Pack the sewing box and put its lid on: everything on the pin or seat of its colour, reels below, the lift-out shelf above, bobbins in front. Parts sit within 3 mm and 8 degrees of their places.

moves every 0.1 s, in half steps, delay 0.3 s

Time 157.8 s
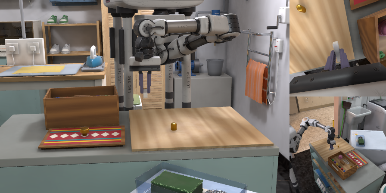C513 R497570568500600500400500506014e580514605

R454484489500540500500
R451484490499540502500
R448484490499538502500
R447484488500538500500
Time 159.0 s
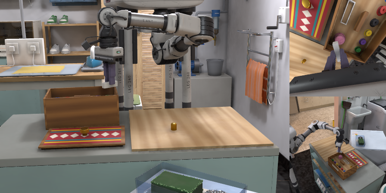C513 R464561560501600499441501581014e550516587

R457498492500538500500
R460498492500538500500
R462500492499538502500
R462506492499536502500
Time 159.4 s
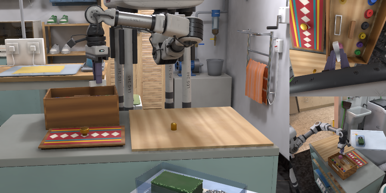C513 R454560559500600499465501594014e541517584

R449528488500524500500
R439548488500510500500
R455560491
R483558496
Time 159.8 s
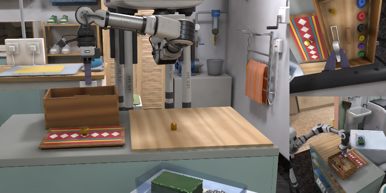C513 R447562557500600499485501599014e532520582

R498538499
hold
hold
hold
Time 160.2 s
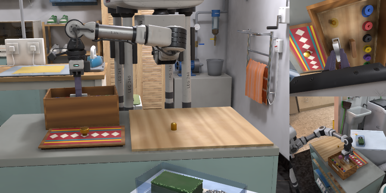C513 R441573555500600499486501599014e527525580

R500502500
R500508500503502500500
R500514500
R500516500
R500514500
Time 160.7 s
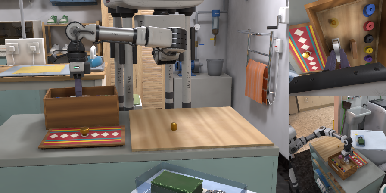C513 R441573555500600499486501599014e527525580

R500510500
hold
hold
hold
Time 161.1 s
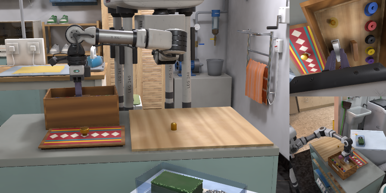C513 R441576555500600500487500599014e527527580

R500502500
R500506500
R500506500
R500504500500500500510
hold
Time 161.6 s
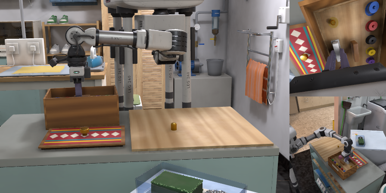C513 R441577555500600500487500599014e527527580

hold
hold
hold
hold
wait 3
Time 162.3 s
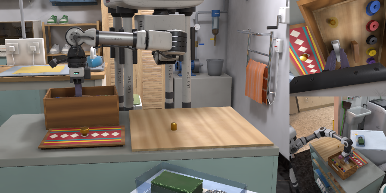C513 R441577555500600500487500599017e527527580

R500500500
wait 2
R500470500
R504438498
R522420493
R546428487500500500512
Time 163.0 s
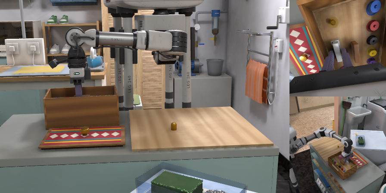C513 R441576555500600500487500599024e527526580

R574454479
R593482474
R603506470
R603516470
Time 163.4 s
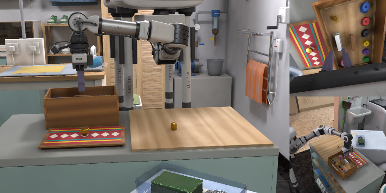C513 R447562553500600500487500599025e534520582

R600522470e579522515
R600524470e575526517
R599526471
R600526470
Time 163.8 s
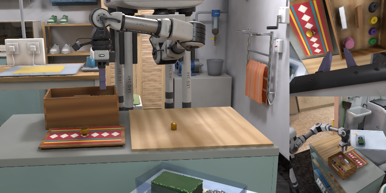C513 R471564547500600500487500599036e551522585

R599526471
R601526471500498500500
R599528471
R599530471
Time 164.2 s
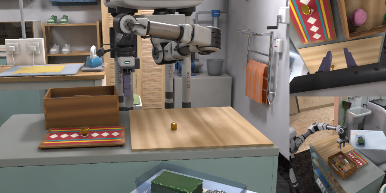C513 R492569541500600500487500599036e566527590

R596534471
R592538473
R567542481
R540542487
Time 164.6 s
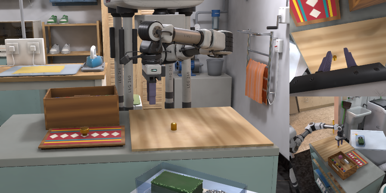C513 R510575535500600500486500599036e577531596

R518526494
R507510498
hold
hold
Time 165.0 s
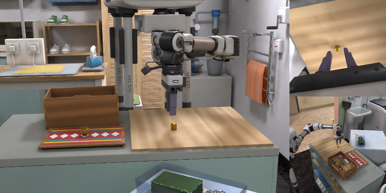C513 R522583532500600501486499599036e582535599

R503510500
R504522501
R504530501
R502532501
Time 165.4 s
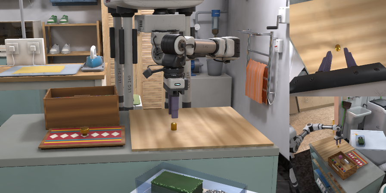C513 R523584532500600500486500599036e582536599

R500530500
R500524500
R500516500
R500508500500500500464
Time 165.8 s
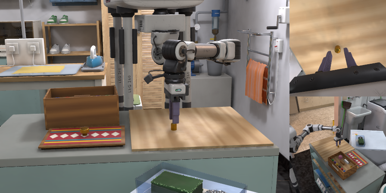C513 R523591532500600500486500599036e583539600

R500504500
R500504500
hold
hold
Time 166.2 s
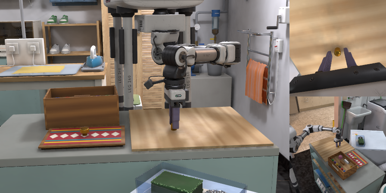C513 R523593532500600500486500599036e583540600

hold
hold
R487472502
R468444507
R437432515
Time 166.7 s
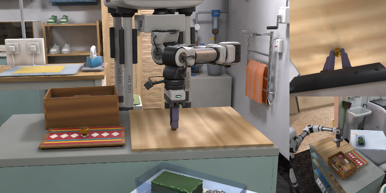C513 R523593532500600500486500599019e583540600

R414442521
R398452523
R393458524
R393462524
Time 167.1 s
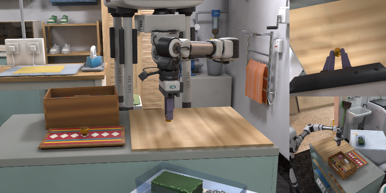C513 R512581534500600500486500599019e577533596

R391464525e429482466
R391464525e427484469
R391466525
R391466525
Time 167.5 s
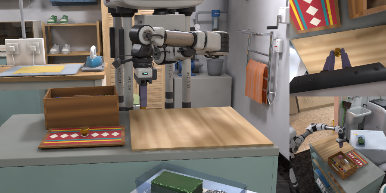C513 R492574539500600500486500599019e564528589

R391464522
R390464524
R391466525
R391468525
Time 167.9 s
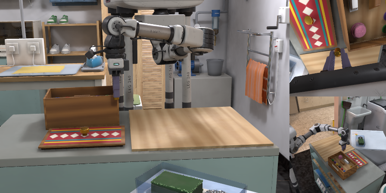C513 R466566544500600500486500599019e546524583

R391470525
R388476525
R390490524
R402522522
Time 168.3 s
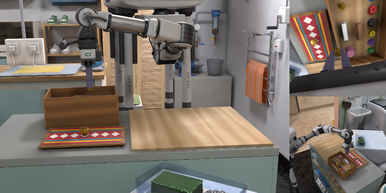C513 R443559550500600500486500599019e526519582

R422550517
R455568509
R485564503
R500540500
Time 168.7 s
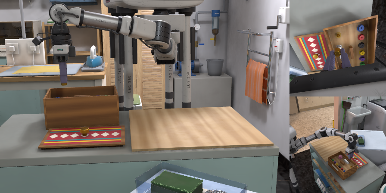C513 R423562554500600500486500599019e507521583

R500514500
hold
R500500500
hold
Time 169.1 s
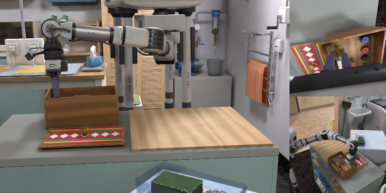C513 R421571555500600500486500599019e507525582

R501504498
R502508501498500499500
R502514501
R500518500
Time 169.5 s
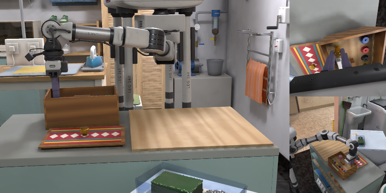C513 R421571555500600500486500599019e507525582

R501520498
R501520498
R500518500
R498514499
